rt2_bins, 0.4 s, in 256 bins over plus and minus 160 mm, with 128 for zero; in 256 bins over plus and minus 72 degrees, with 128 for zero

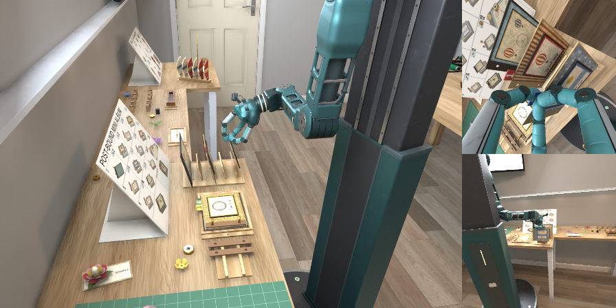R 182 -354 148, 54 -16 -83, -79 24 -56, 0, tips 0 -7 148, 6 4 134, -6 3 134. Base. Camera 607 582 709, -36 -78 -52, -91 42 1

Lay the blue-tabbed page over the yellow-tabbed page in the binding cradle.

0 147 188 144 134 146 129 255 128 128 128 128 128 128 128 128 128 128 128 128
